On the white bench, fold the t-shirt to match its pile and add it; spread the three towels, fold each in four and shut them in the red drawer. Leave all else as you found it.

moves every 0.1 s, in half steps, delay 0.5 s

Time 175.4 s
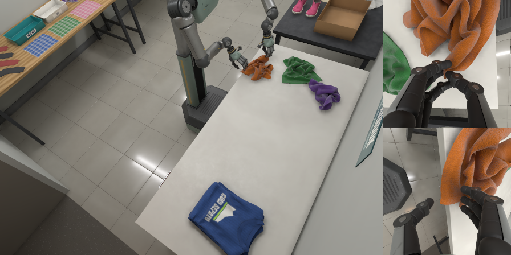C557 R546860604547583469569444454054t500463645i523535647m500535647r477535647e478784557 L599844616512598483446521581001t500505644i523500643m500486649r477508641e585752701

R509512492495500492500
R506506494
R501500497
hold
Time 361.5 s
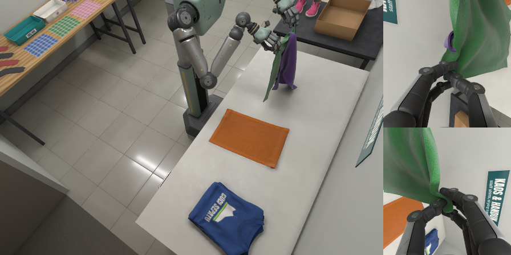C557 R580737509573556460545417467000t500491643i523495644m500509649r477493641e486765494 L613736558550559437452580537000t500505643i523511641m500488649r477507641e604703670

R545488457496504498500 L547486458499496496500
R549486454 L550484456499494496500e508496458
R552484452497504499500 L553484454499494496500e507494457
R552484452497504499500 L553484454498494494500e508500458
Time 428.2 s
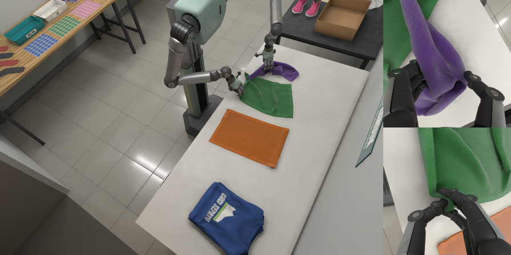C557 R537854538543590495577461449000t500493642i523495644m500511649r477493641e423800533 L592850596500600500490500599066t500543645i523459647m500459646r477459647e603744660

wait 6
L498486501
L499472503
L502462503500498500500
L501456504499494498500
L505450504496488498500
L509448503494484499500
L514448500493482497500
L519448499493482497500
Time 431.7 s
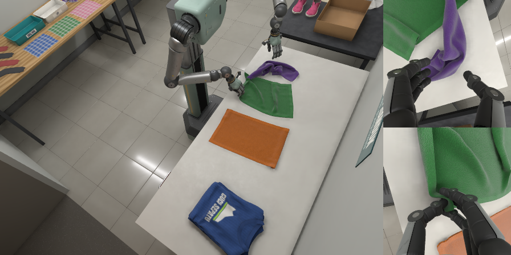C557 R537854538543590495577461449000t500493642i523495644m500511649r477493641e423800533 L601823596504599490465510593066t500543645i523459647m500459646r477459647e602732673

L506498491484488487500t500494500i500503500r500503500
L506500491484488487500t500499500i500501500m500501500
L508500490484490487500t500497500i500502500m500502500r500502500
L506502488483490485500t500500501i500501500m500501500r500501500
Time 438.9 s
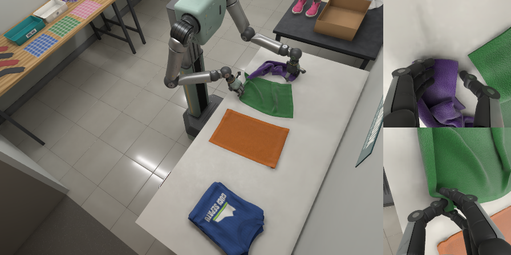C557 R537854538543590496577461449000t500493642i523495644m500511649r477493641e423800533 L633860569507600506421509439050t500535645i523467647m500467647r477467647e557797622

hold
hold
L499502503t500496500i500504500m500503500r500504500
L501502504t500495500i500505500m500505500
L503502505i500505500m500505500
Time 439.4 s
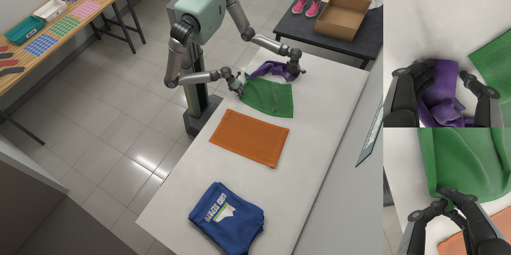C557 R537854538543590496577461449000t500493642i523495644m500511649r477493641e423800533 L633860569507600506421509439050t500534645i523467647m500467647r477467646e558797622

L505502507t500495500i500506500m500505500r500504501
L505500507t500495500i500506500m500505500r500504501
L505502507t500495500i500506500m500505500r500504501
L505502507t500495500i500506500m500505500r500505500
L505502507t500495500i500506500m500505500r500505500
L503502505t500495500i500506500m500505500r500505500
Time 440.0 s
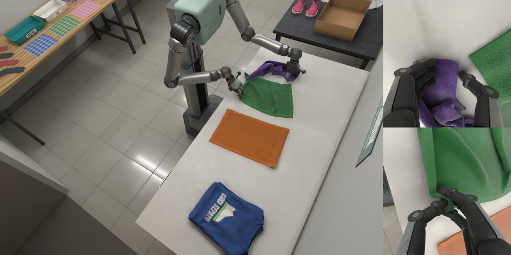C557 R537854538543590496577461449000t500493642i523495644m500511649r477493641e423800533 L634860569507600505421509439043t500531645i523471647m500471647r477470646e558796621

L502502506t500495500i500506500m500505500r500505500
L502502506t500495500i500506500m500505500r500504500
L503500505t500495500i500506500m500505500r500504501
L503502505t500495500i500506500m500505500r500504501
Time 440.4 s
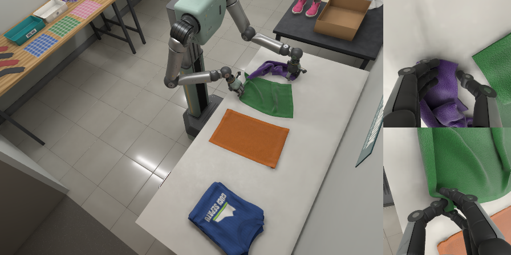C557 R537854538543590496577461449000t500493642i523495644m500511649r477493641e423800533 L635860570507600506421509439031t500526645i523479647m500477647r477477646e559796622

L502502506t500495500i500506500m500505500r500504501
L501502504t500495500i500506499m500505500r500504500
Lt500495500i500506499m500505500r500504500
Lt500495500i500506500m500505500r500505500
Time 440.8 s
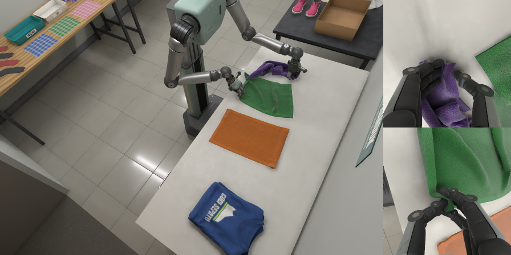C557 R537854538543590496577461449000t500493642i523495644m500511649r477493641e423800533 L636860571507600506421509439020t500521645i523485647m500483647r477482646e559796622

Lt500494500i500505500m500506500
Lt500494500i500505500m500506500r500505500
L497502502498500501500t500494499i500506499m500507499r500505500
Lt500499499m500508499r500505500
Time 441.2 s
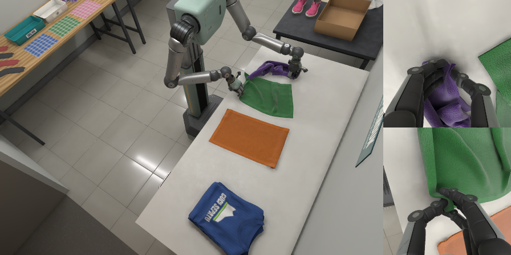C557 R537854538543590496577461449000t500493642i523495644m500511649r477493641e423800533 L637860572507600506421509439012t500517645i523491647m500487647r477486646e560796622

L496504501i500503500m500504498r500506500
Lr500507499
Lr500507499
L496502501t500494498i500503499m500506498r500503499
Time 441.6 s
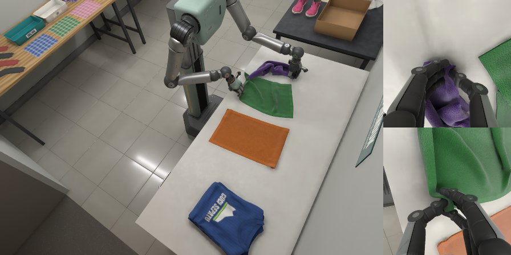C557 R537854538543590496577461449000t500493642i523495644m500511649r477493641e423800533 L637860572507600506421509439006t500513646i523496647m500490648r477489647e560796622

Lt500485494i500507497m500511496r500507497
Lt500477489i500511494m500515494r500511495
Lt500476487i500512494m500517493r500512494
Lt500477487i500509495
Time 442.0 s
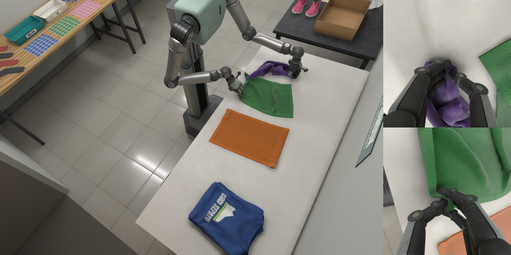C557 R537854538543590496577461449000t500493642i523495644m500511649r477493641e423800533 L637860572507600505422509439006t500515646i523499647m500491648r477494647e560796622

Lm500518492
hold
L498494501500502500500
R500496500499500498500 L498484504501506497500
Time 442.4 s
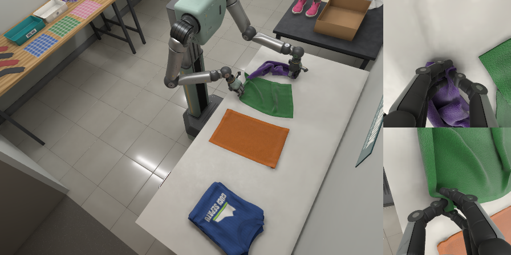C557 R537854538543590496577461449000t500493642i523495644m500511649r477493641e423800533 L637860572507600505421509439003t500511645i523505644m500491648r477499645e559796622

R502492499 L502474506501510497500
R503490498499498498500 L503466508501512497500
R505490497499498498500 L504462509501514497500
R505488497498500497500 L504462509501514497500
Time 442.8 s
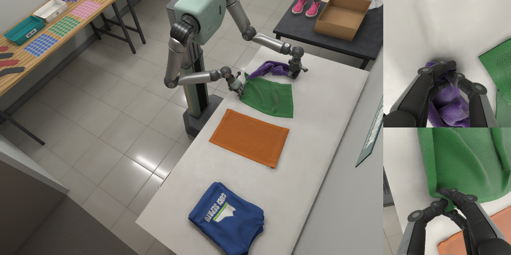C557 R537854538543590495577461449000t500493642i523495644m500511649r477493641e423800533 L637859572507600505421509440002t500510644i523508643m500491648r477501644e559796622

R508486494498500497500 L505458511501516497500
R510484493 L506456513501516497500
R512480492499500498500 L507454514501516497500
R513478491498498497500 L510452515501518497500
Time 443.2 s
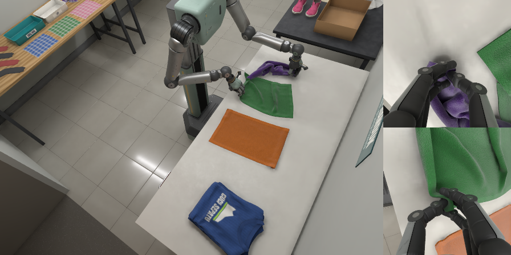C557 R538853537544590495577460450000t500493642i523495644m500511649r477493641e423800533 L638853574510599505416511446002t500510644i523508643m500490648r477502643e559797624

R516476489 L511448516501520494500
R515476487496500498500 L510446518501520494500
R517472486496500498500 L511444519501522494500
R520468484495500496500 L514440520501522494500
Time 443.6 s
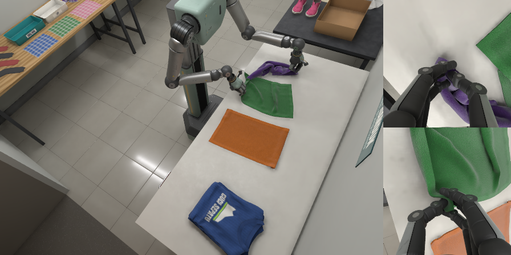C557 R541849535546589494576458450000t500493642i523495644m500511649r477493641e424801533 L640843576513599504410513458002t500510644i523509642m500490648r477502643e559797626

R523464484497502495500 L518436522502522492500
R527458476494504495500 L519434524502522489500
R532452473494504495500 L523430526501522487500
R536446468492504496500 L525426526501522487500
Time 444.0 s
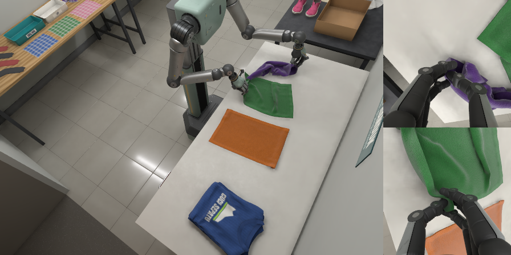C557 R545844532547588492575455452000t500493642i523495644m500511649r477493641e428802535 L642833580517599502406517471002t500509644i523509642m500490648r477502643e559797627

R539440466492504496500 L528426527501522487500
R543436460493504493500 L529426528501522487500t500480489
R543438460494504495500 L530432530501522487500
R543438460492504496500 L530434530501522487500
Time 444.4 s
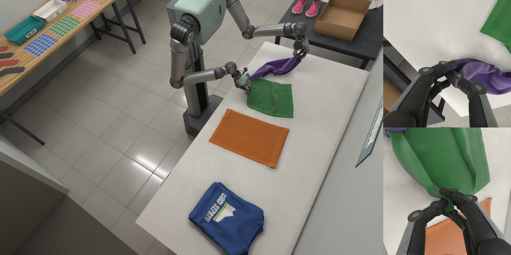C557 R551835527550586488573451452000t500493642i523495644m500511649r477493641e434804533 L647819585525597500404525487002t500509644i523510642m500490648r477502643e560797627

R545436459491506494500 L532436532501524487500
R544438458493506493500 L530444530502524489500
R539444458494504495500 L529452528501520487500
R534452465494502495500 L527462528499518488500
